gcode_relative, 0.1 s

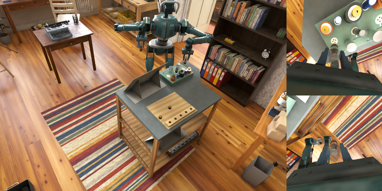R 319 -269 243, -1 0 -100, 12 -99 0, 36. L 435 205 178, 0 1 -100, -6 -100 -1, 36. Base. Camera 2104 -336 1282, -71 5 -70, 2 100 5

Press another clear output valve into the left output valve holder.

T1 G91 G1 X0.0 Y0.0 Z0.0 A0.0 B0.0 C0.0 S28.5
T2 G91 G1 X0.1 Y0.1 Z-4.5 A0.0 B0.1 C-0.4 S28.5
